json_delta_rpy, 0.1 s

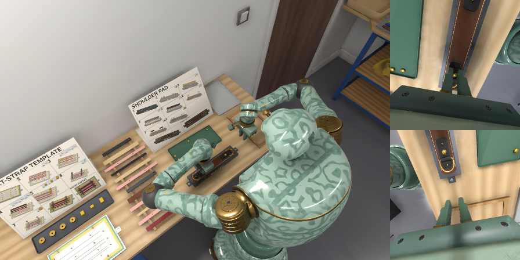R 363 -151 100, 0 0 -100, 100 -1 0, 18. L 363 116 53, -1 0 -100, -100 1 1, 11. Base. Camera -77 474 1277, 44 -32 -84, -62 -78 -3

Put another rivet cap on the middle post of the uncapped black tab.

{"left": {"position": {"x": 0.7, "y": 1.7, "z": -1.3}, "grip": 0.05}}
